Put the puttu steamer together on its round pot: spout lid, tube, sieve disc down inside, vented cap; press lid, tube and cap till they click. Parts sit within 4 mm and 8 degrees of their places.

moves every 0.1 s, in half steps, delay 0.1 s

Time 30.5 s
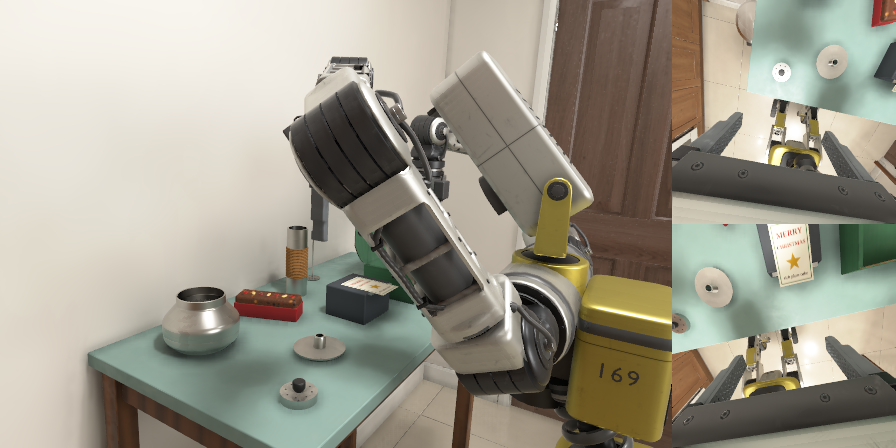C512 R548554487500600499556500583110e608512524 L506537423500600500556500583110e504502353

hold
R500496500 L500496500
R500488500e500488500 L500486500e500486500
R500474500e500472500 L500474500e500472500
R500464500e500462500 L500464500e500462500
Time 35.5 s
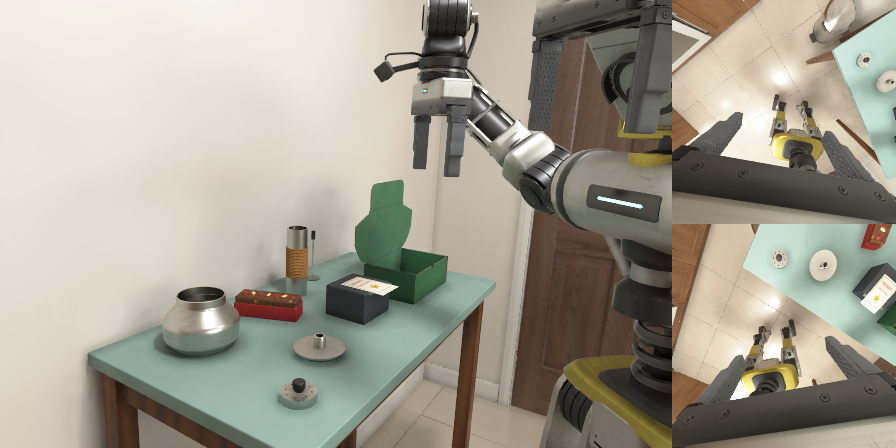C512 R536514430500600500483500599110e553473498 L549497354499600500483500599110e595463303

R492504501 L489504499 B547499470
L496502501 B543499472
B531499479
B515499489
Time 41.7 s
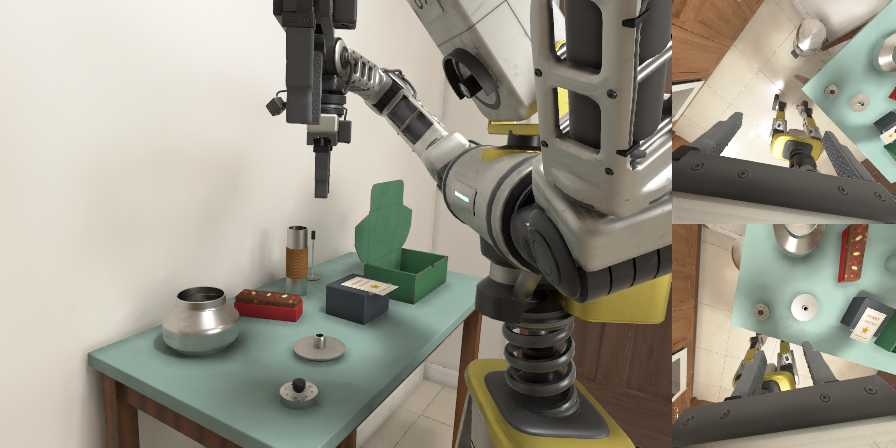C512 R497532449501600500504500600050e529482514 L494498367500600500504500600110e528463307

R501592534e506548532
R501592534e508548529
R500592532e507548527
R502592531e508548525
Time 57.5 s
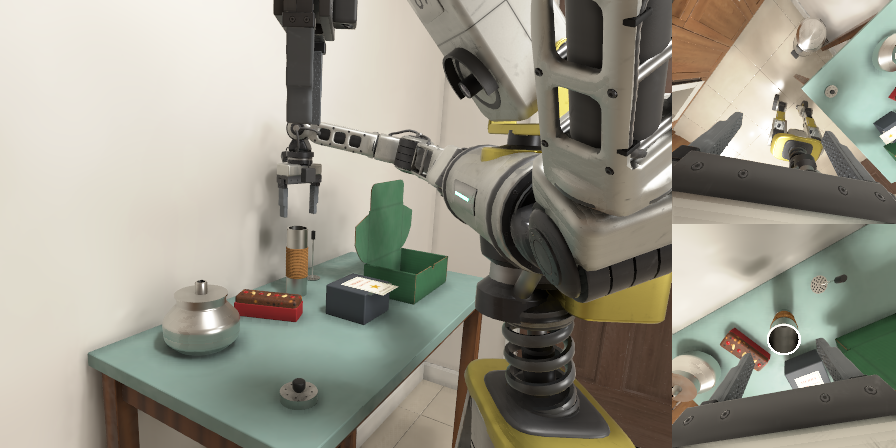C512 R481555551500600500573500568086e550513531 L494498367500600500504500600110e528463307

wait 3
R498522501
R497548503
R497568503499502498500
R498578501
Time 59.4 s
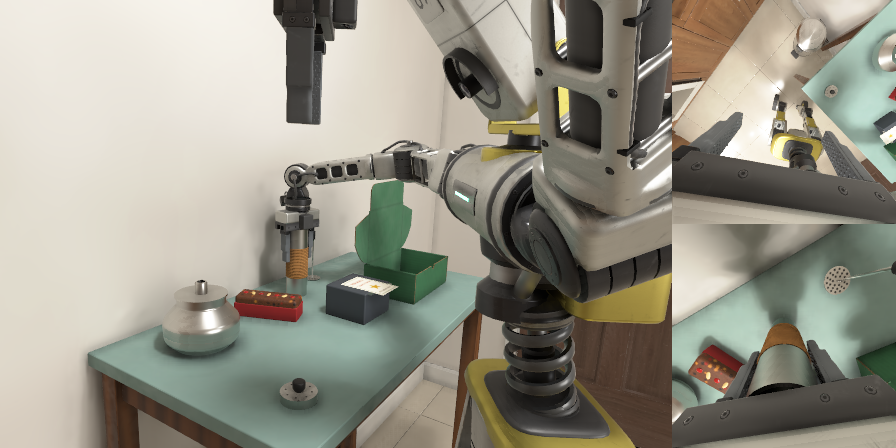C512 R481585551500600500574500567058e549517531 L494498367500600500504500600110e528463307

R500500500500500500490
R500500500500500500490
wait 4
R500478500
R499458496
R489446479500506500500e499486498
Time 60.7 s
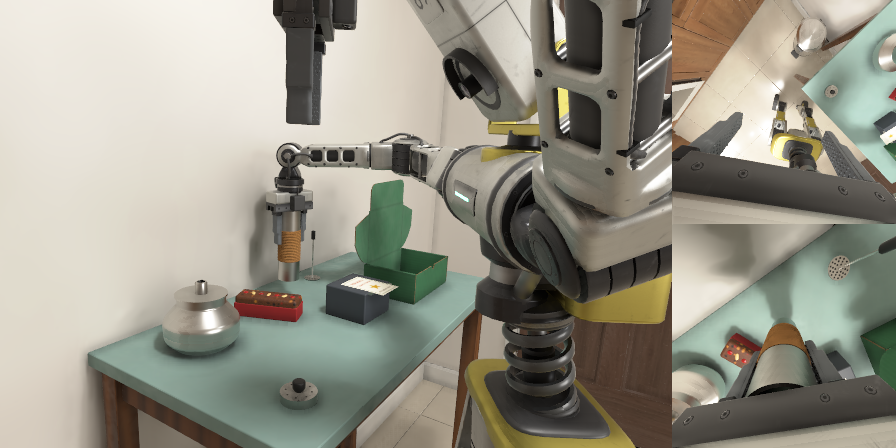C512 R475570541500600500580500560058e547514531 L494498367500600500504500600110e528463307

R457458422500520500500
R457460422498518501500
R454462421498518501500
R456464420500520500500
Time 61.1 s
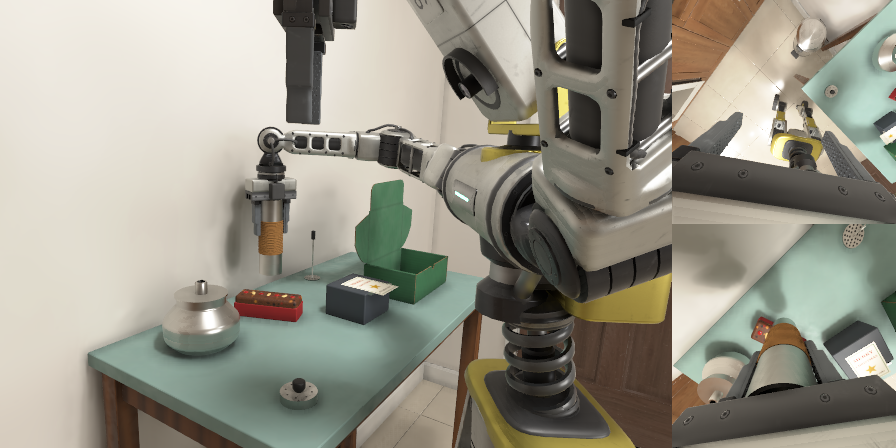C512 R464560521500600500589500546058e536508527 L494498367500600500504500600110e528463307

R457464422500520500500e451468472
R456466420500518500500
R454466421501518502500
R454468421501520502500
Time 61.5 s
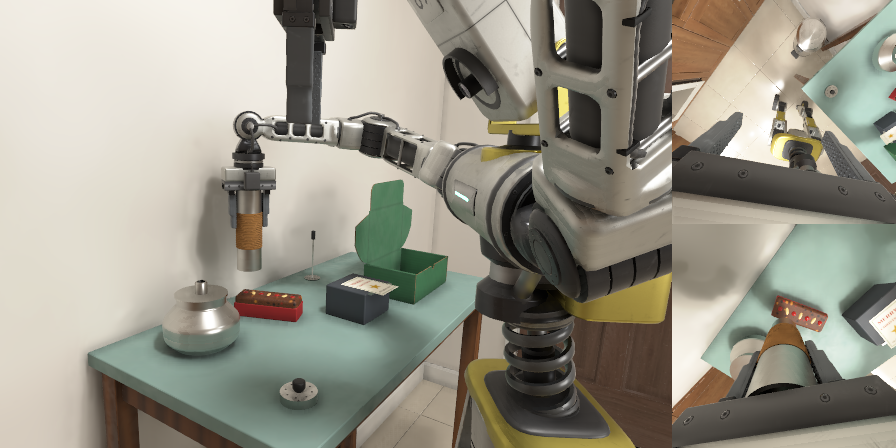C512 R454553504500600500595500532058e524502520 L494498367500600500504500600110e528463307

R454468421500520500500
R454470421500518500500
R456474420498518501500
R462482431500516500500e457480449
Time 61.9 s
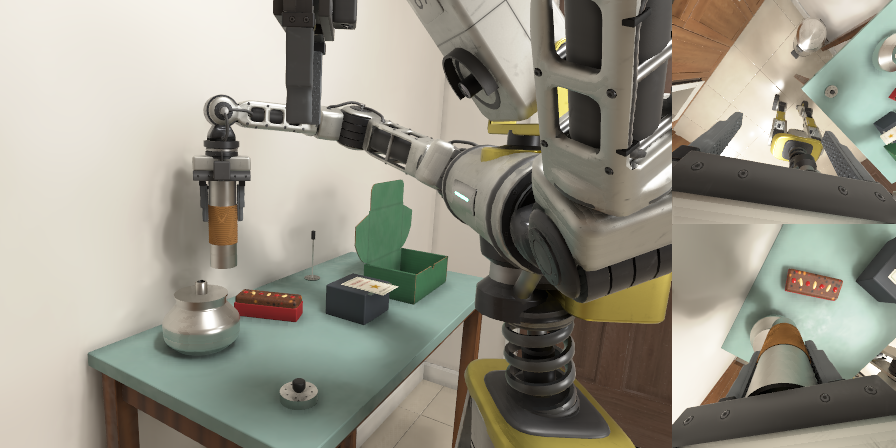C512 R445547488501600500598499519058e514498512 L494498367500600500504500600110e528463307

R468488443501514502500
R478496459501510502500
R487504473500506500500
R491506486
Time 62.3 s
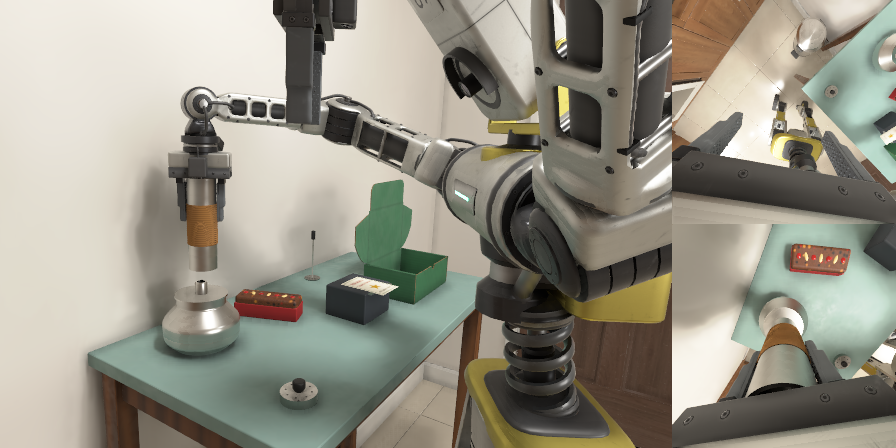C512 R438546476500600500600500510058e505496501 L494498367500600500504500600110e528463307

R496506495498502501500
hold
hold
R500498500
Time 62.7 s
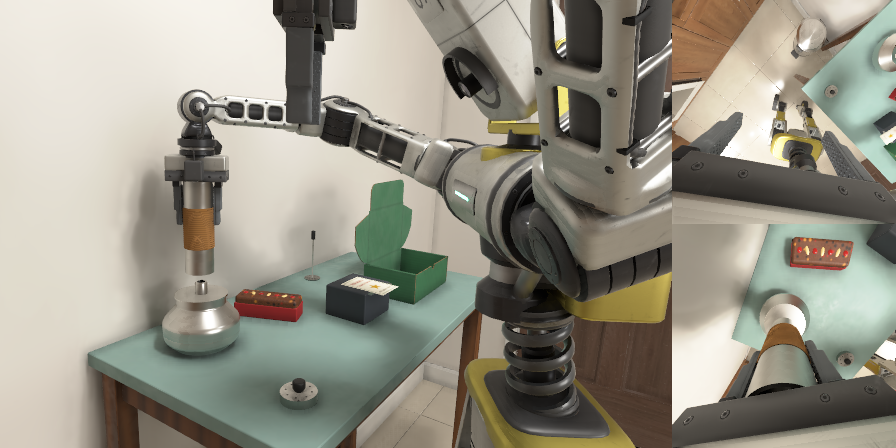C512 R437547476500600499600500509058e505496501 L494498367500600500504500600110e528463307

hold
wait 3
R502512499
R503526497
R504530499
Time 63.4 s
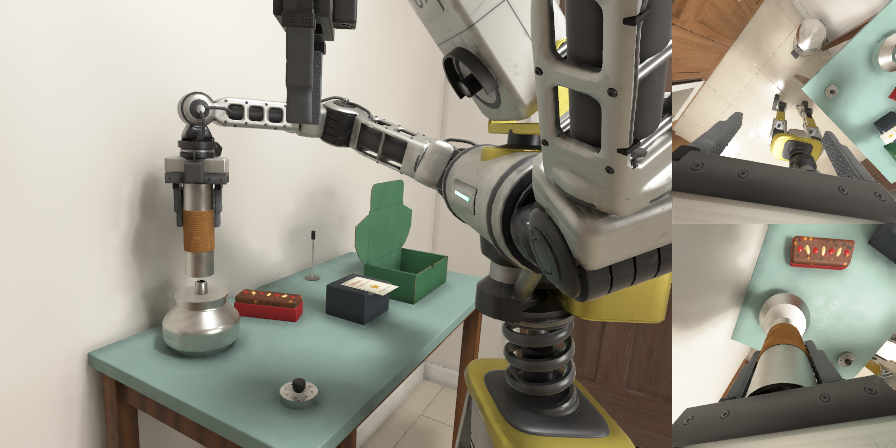C512 R438550475500600500600500509058e505497502 L494498367500600500504500600110e528463307

R502524499
R502518499
R500514500
R500508500
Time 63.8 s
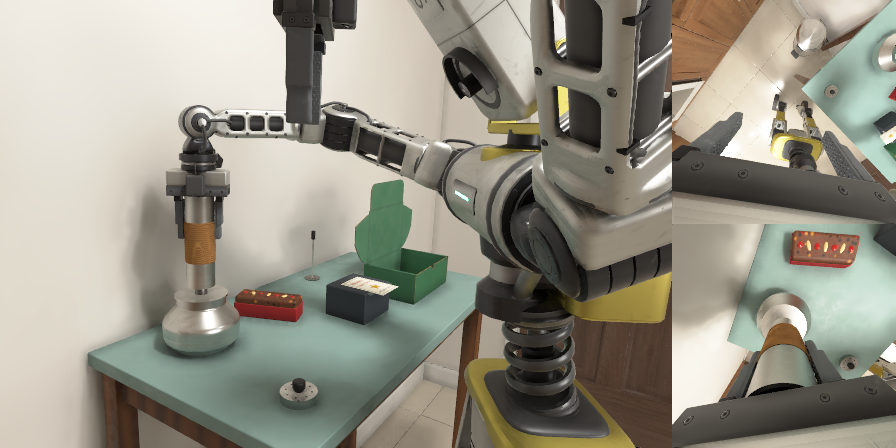C512 R438554475500600500600500509058e505499503 L494498367500600500504500600110e528463307

hold
hold
R500512500
R500524500
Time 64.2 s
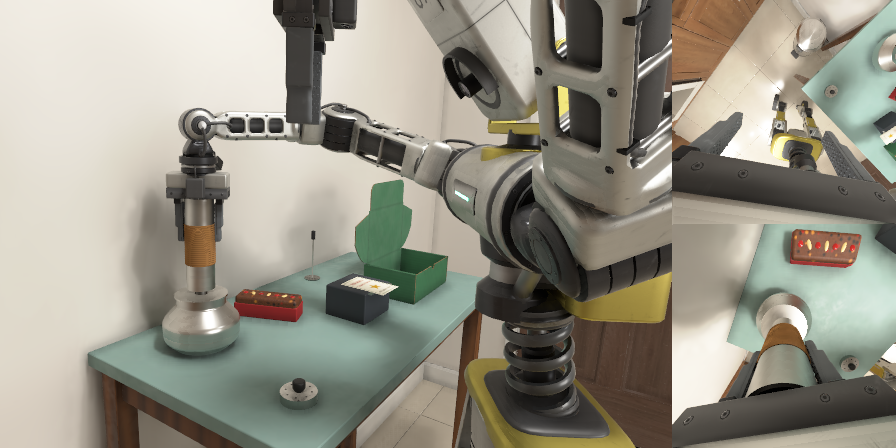C512 R438555475500600500600500509058e505499503 L494498367500600500504500600110e528463307

R501528502
R500524500
R500532500
R499538503
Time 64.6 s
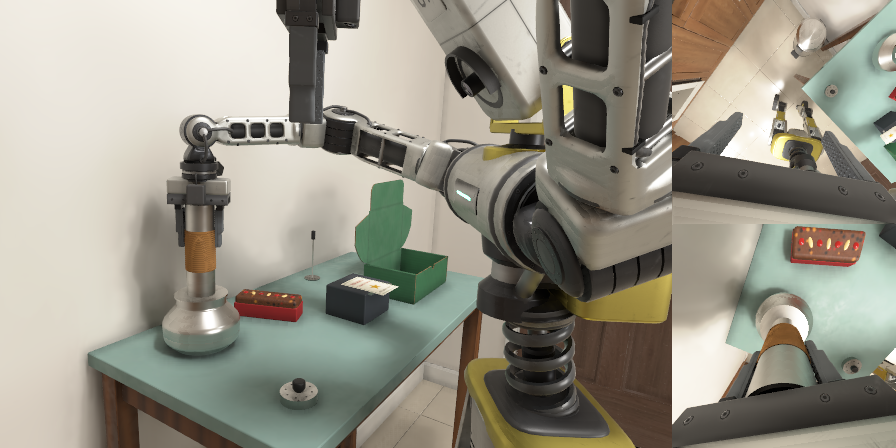C512 R438558475500600500600500509058e505501503 L494498366500600500504500600110e528463307

R501538502
R501536502
R501526502
R501516502
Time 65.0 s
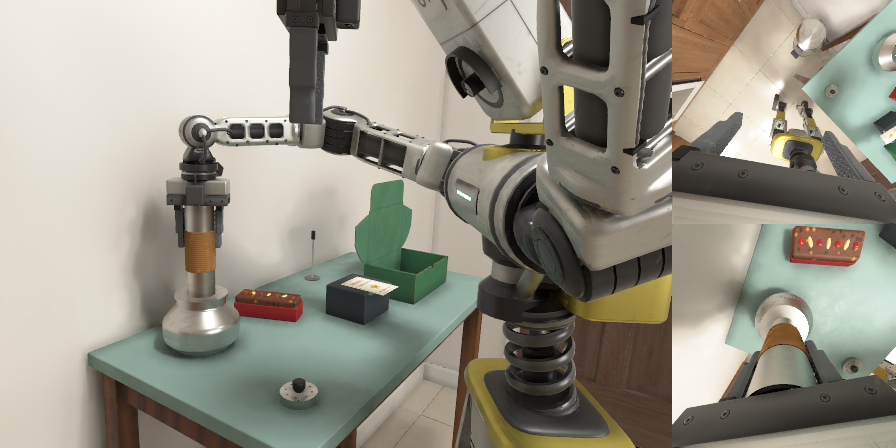C512 R438558475500600500600500508058e504501503 L494498366500600500504500600110e528463307

R501506502
R501498502
R500494500
R500492500
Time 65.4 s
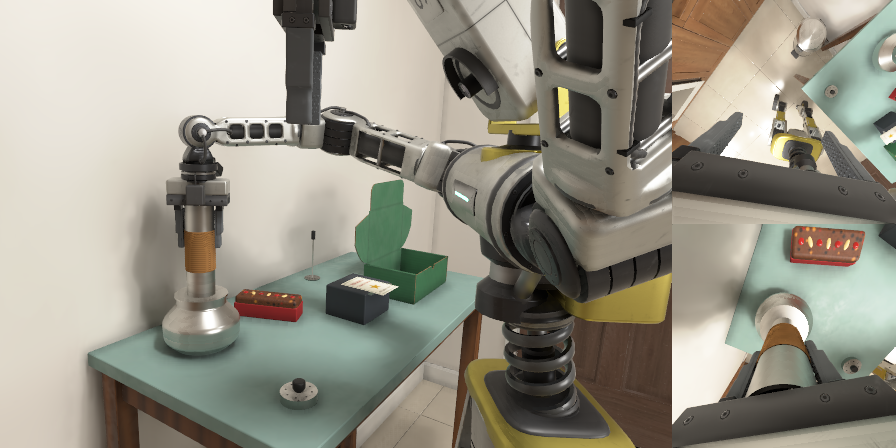C512 R438558475500600500600500509058e505501503 L494498367500600500504500600110e528463307

R500490500
hold
hold
hold
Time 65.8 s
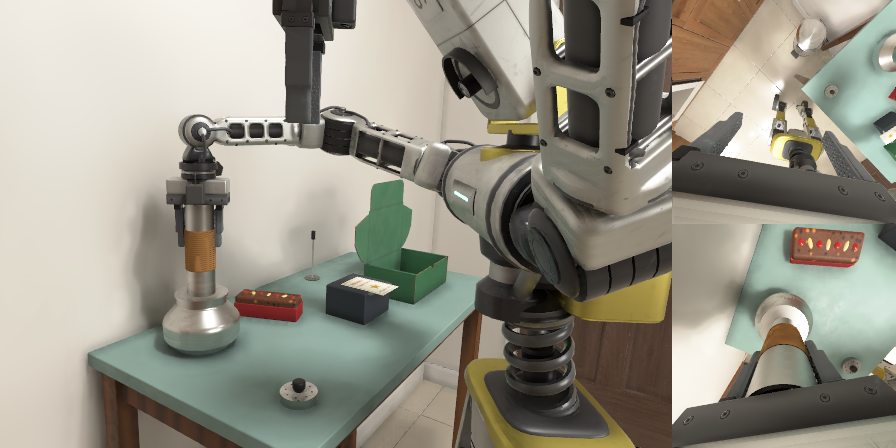C512 R438558475500600500600500509058e505501503 L493498367500600500504500600110e528463307

hold
R502500499
R502506499
hold
R500504500500500500528
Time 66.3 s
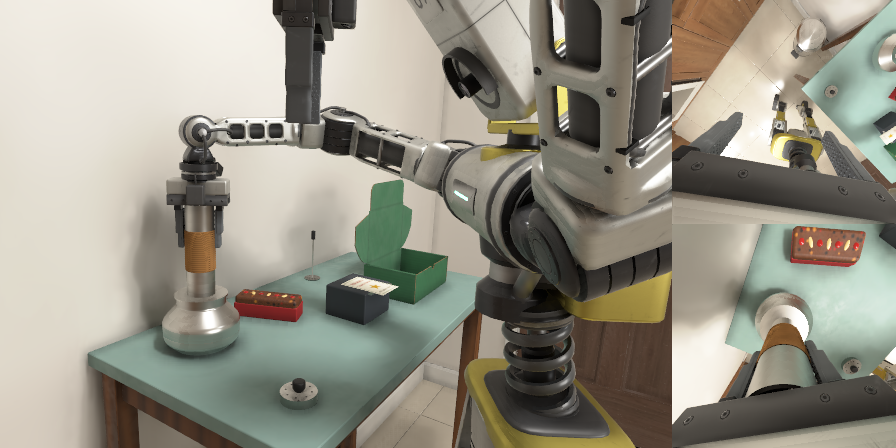C512 R438558475500600500600500509058e505501503 L494498367500600500504500600110e528463307

hold
hold
hold
R500500500
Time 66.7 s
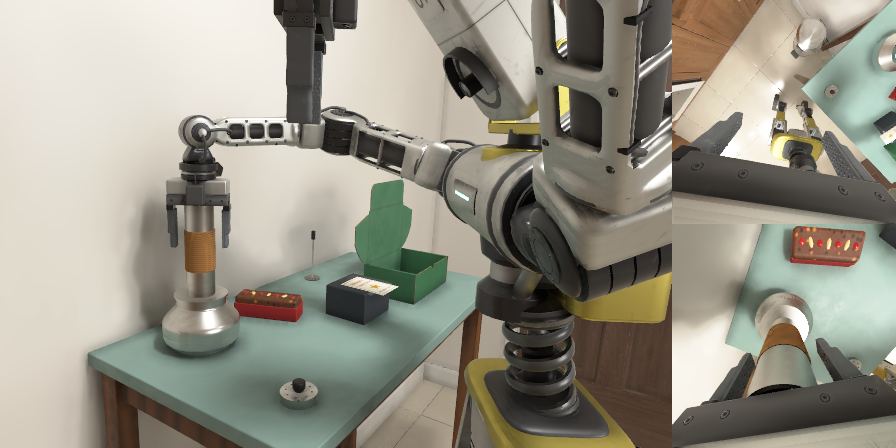C512 R438558475500600500600500509086e505501503 L494498367500600500504500600110e528463307

R502482499
R502458499500498500500
R500432500e505468490
R501418502500496500500e503460484
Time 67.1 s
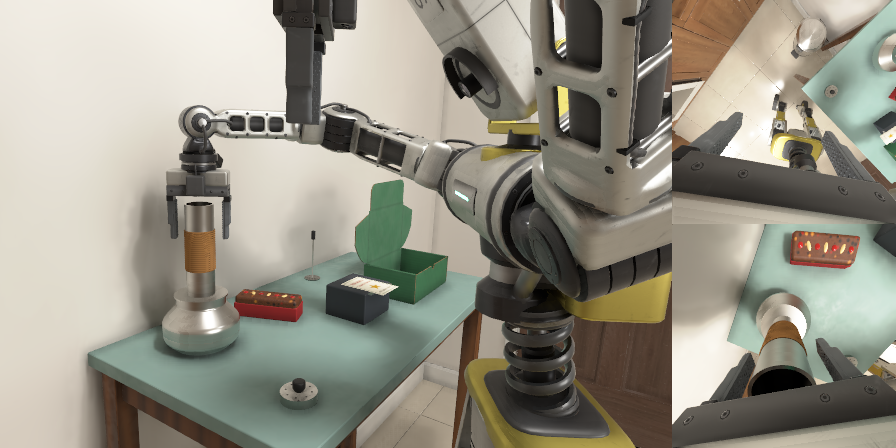C512 R438552475500600499600500510086e505499503 L494498367500600500504500600110e528463307

R509408508500494500500
R518410517502496499500
R541436539502496499500
R562466559500494500500
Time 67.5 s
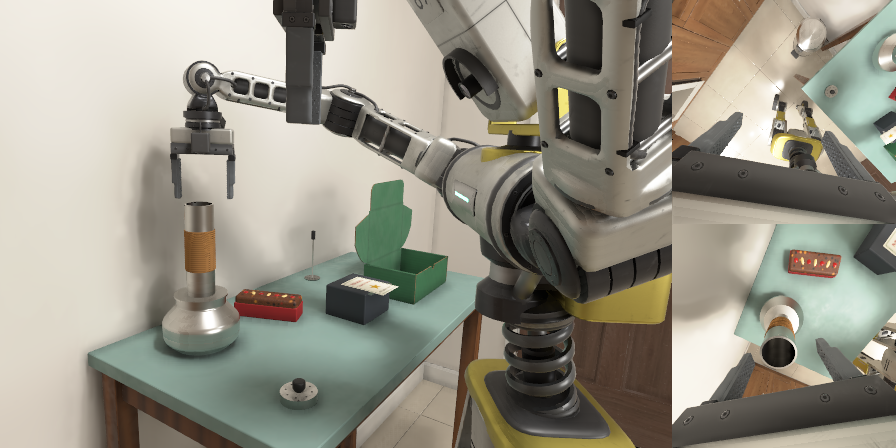C512 R443531479500600500599500513086e510490503 L494498366500600500504500600110e528463307

R573494572500494500500
R574512574500496500500
R570522576500496500500
R568524576499494498500
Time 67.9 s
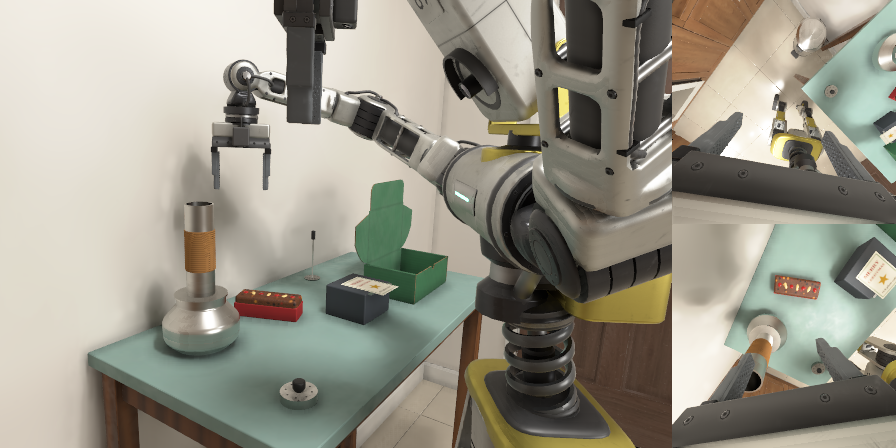C512 R459533496499600500598501517086e526495519 L494498367500600500504500600110e528463307

R565526579499494498500
R559526581500496500460
R555528583502496499460
R552528586502494499463
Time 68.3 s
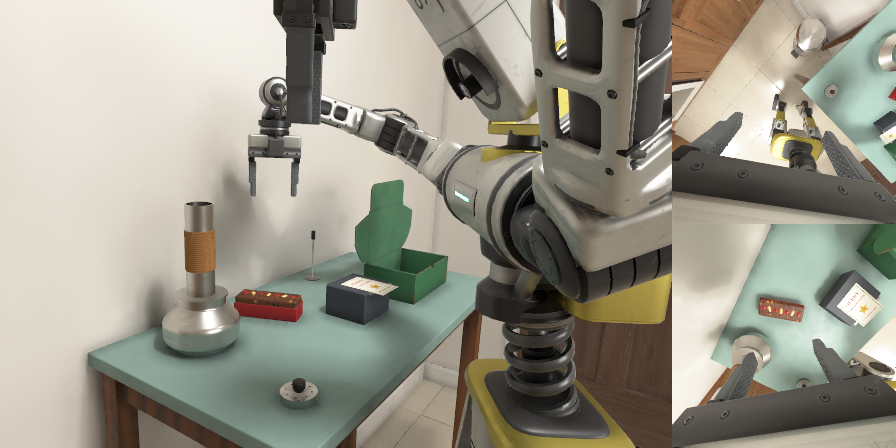C512 R473538514499600500598501521047e541504528 L494498367500600500504500600110e528463307

R545528590499494498500
R540528592499496498500
R536528593502496499500
R533526597502494499500
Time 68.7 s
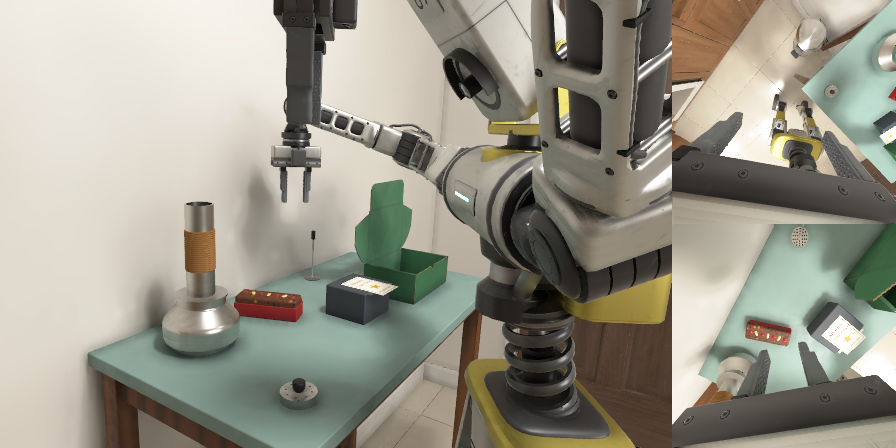C512 R482545534500600500597500525040e551511531 L494498367500600500504500600110e528463307

R527526599500494500500
R521528599500496500500
R517528600502496499500
R512526599502494499500e486490496
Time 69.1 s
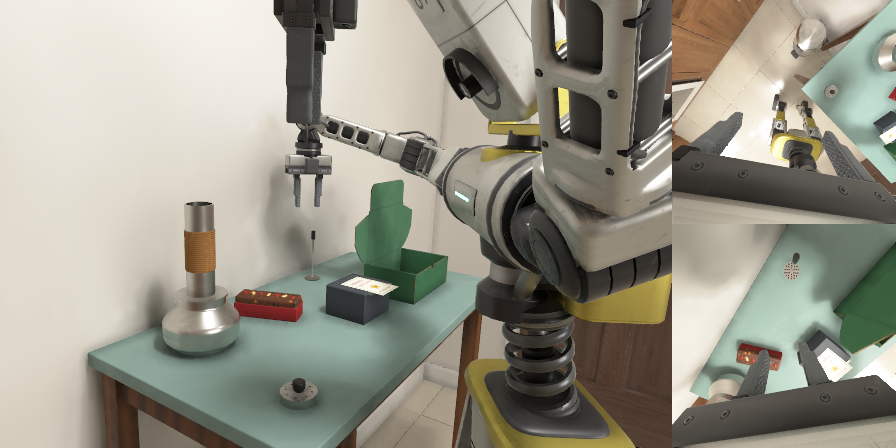C512 R488551556500600499596500529040e553514532 L494498367500600500504500600110e528463307

R508528599503494501500e475480494
R507528597501494502500e459480491
R506528587
R502528569502496499500
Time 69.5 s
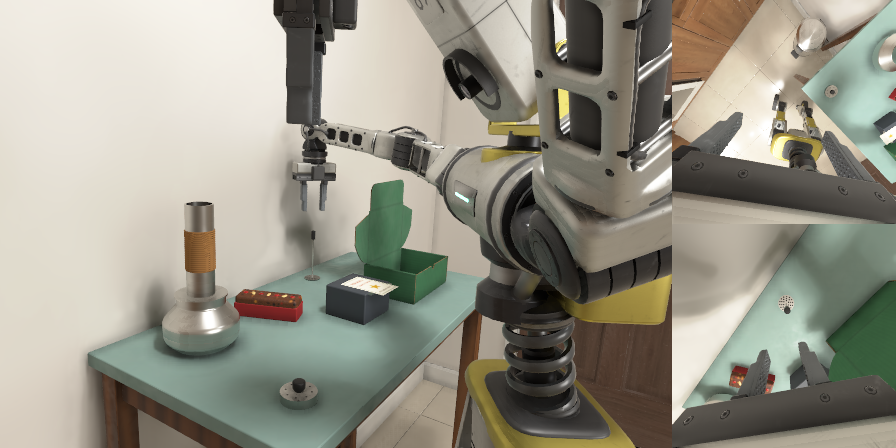C512 R490556575500600499595500532040e548511531 L494498367500600500504500600110e528463307

R498528543
R496528518503498501500
R497522505
R498512501
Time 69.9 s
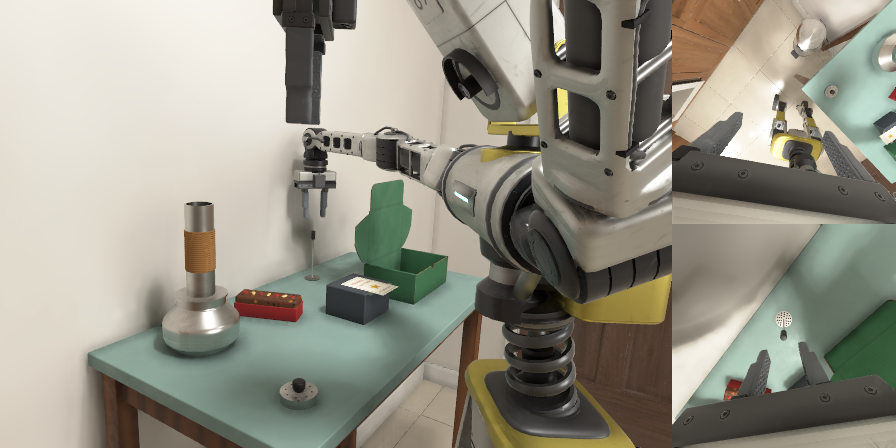C512 R491563583500600500594500534040e538511528 L494498367500600500504500600110e528463307

hold
R498502501
hold
R500500500
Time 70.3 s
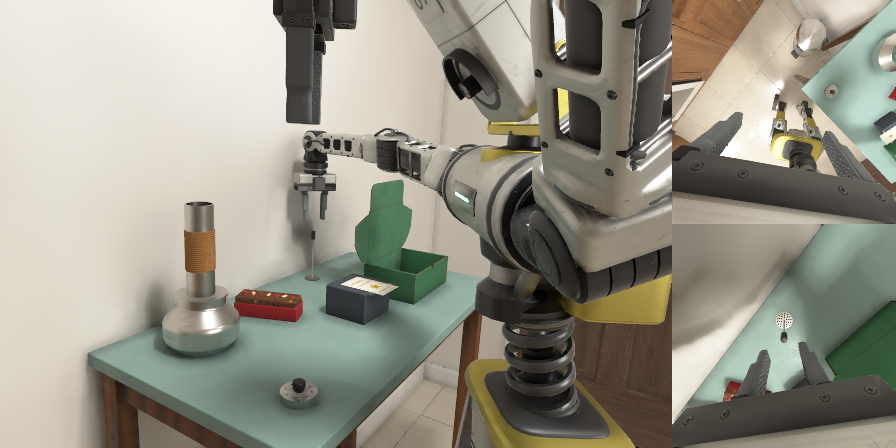C512 R490564583500600500594500534040e538511528 L494498367500600500504500600110e528463307

hold
hold
R499524503
R500546506497500499500
R499550504
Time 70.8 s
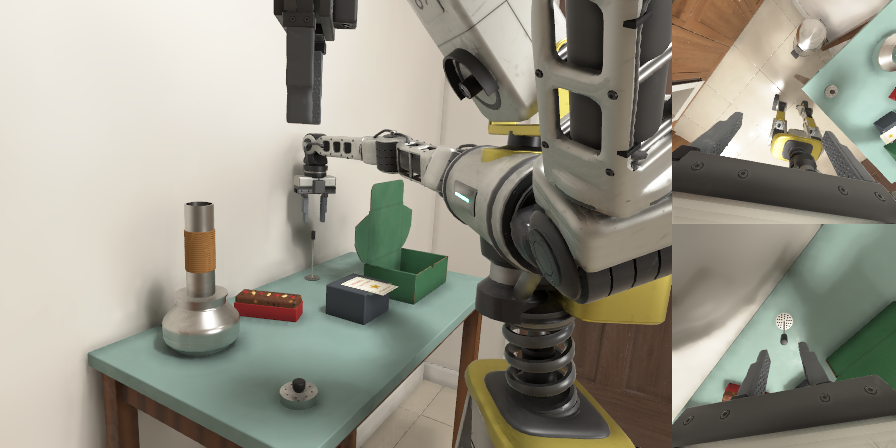C512 R491569583500600500594500534040e536513528 L494498367500600500504500600110e528463307

R498540501
R500526500
R500514500
R500506500
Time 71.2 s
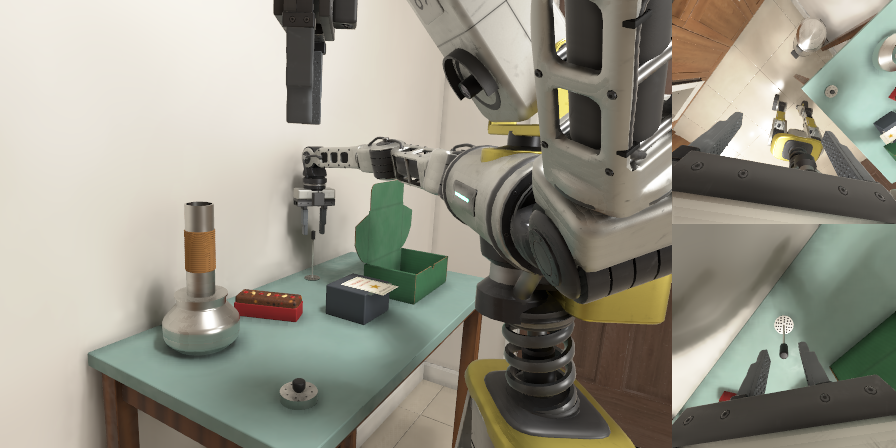C512 R490575584500600499594500534040e535516528 L494498367500600500504500600110e528463307

hold
hold
R500500500500500500460
hold
hold
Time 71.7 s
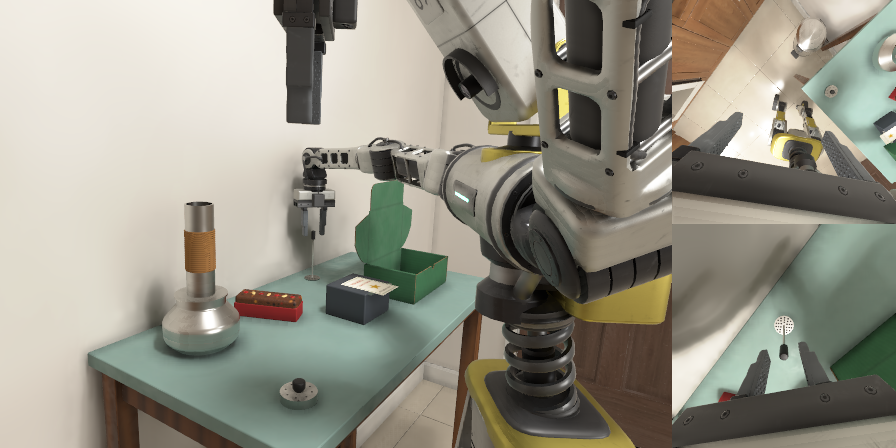C512 R490576584500600499594500534016e535516528 L494498367500600500504500600110e528463307

hold
hold
hold
R500476500
R499454496
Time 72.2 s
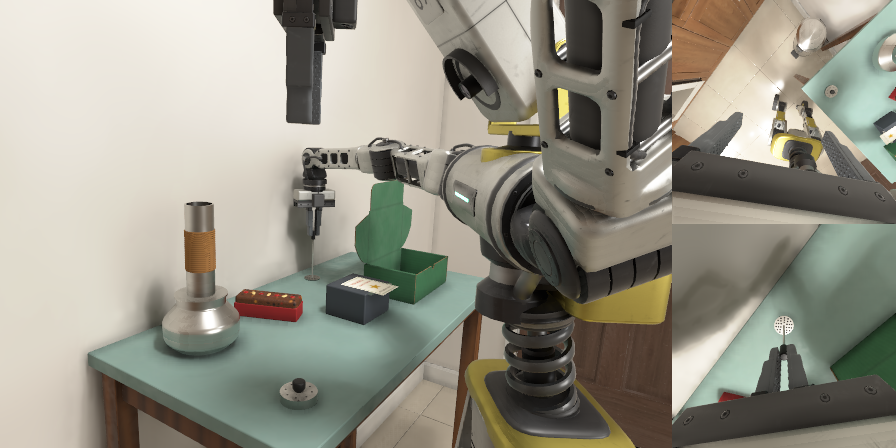C512 R490574584500600499594500534010e535515528 L494498367500600500504500600110e528463307

R499446477500504500500
R498444456500510500500
R498440439500514500500
R495438423500516500500
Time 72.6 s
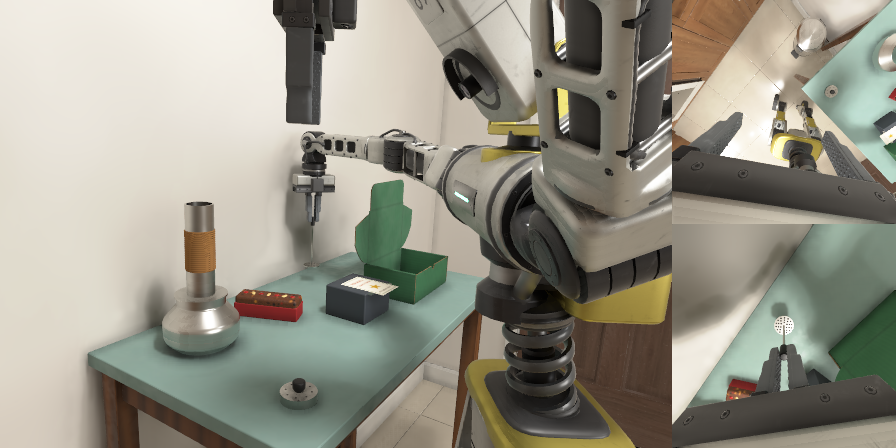C512 R490561575500600500596500528010e546512530 L494498367500600500504500600110e528463307

R491438417500516500500
R490440415500516500500
R489442413498516501500
R488442413497514499500
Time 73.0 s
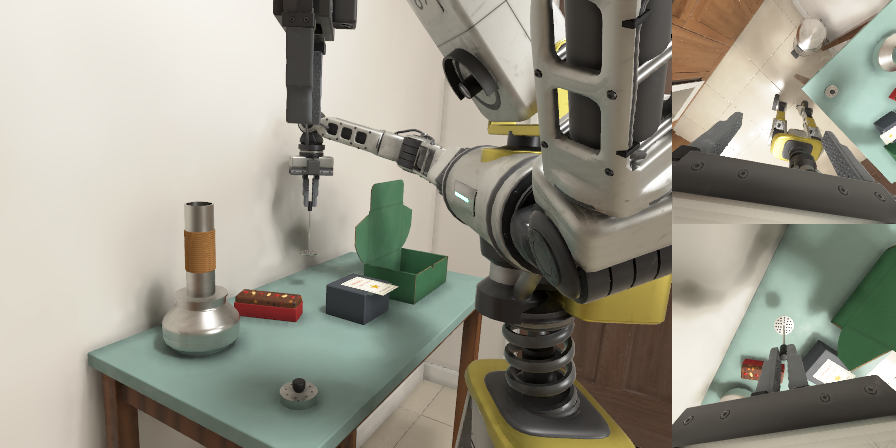C512 R487548557499600501599500516010e553513532 L494498367500600500504500600110e528463307

R483442413497514499500
R479444412497516499500
R477444415500516500500e478468493
R474444416500516500500
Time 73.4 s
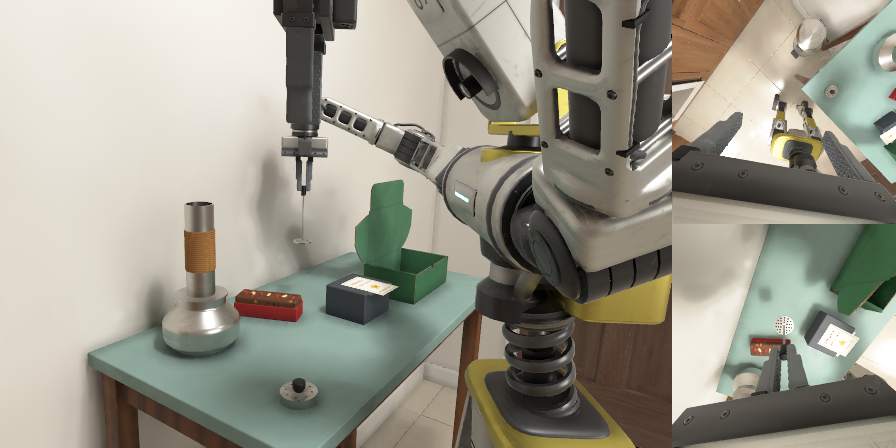C512 R484537540500600500600500505010e550510531 L494498367500600500504500600110e528463307

R472442417498516501500
R469444420497516499500
R463444422500516500500
R459446423500516500500
